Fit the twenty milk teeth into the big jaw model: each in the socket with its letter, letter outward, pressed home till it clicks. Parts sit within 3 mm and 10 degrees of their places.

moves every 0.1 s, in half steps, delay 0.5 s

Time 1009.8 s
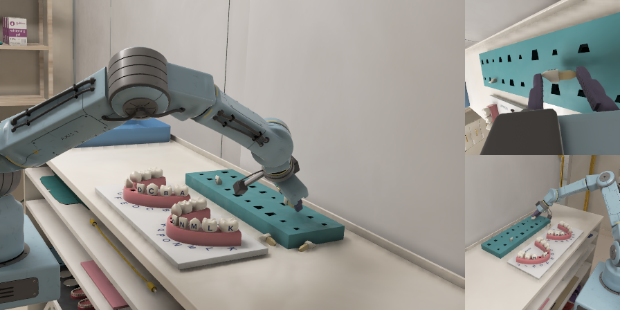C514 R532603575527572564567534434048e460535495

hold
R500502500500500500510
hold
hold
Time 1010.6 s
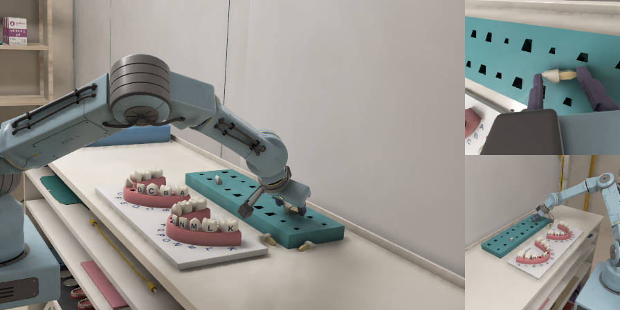C514 R532609574529573562581516444057e461537494

R491482489488494501500
R494492499477486503500
R491500502465476507500
R490502503457470510500
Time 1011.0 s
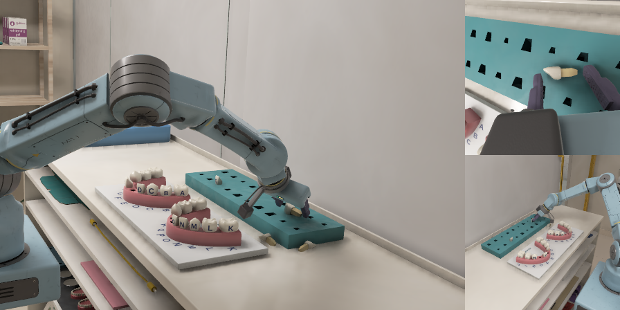C514 R532608574529573562581516444058e460537493

R490504503456466512500
R490502503456462512500
R490502503455460510500
R490500503452456507500
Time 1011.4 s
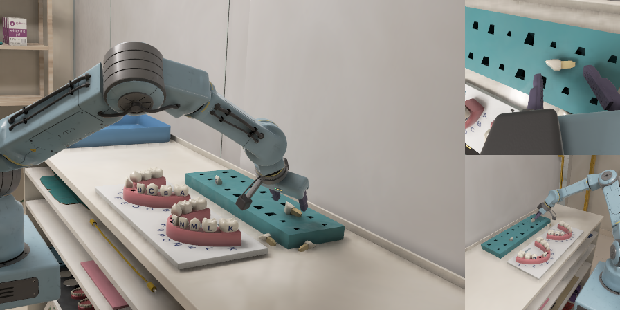C514 R529605572523581555585510449058e459530499

R490500503453452501500
R491500505454450493500
R494500505456450486500e494486561
R495498507458450482500
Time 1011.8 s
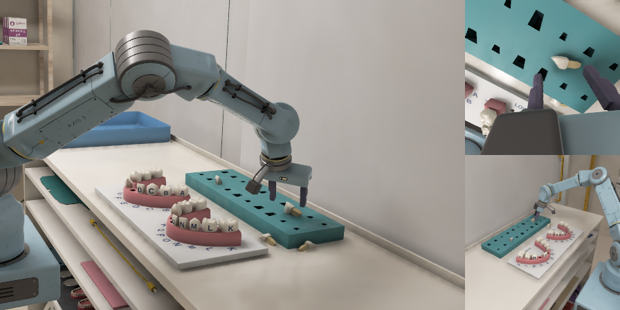C514 R527605572505595530595505470058e462528515

R499498506460452478500
R499496506462456474500
R501496507461458472500
R501494507461460472500
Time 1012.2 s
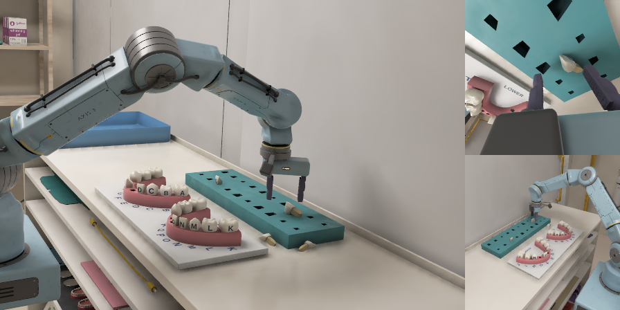C514 R525605573502600497600498505058e462525530

R499494508459462474500
R499494506457464475500e481488550
R502498506454466477500
R506502501457472480500
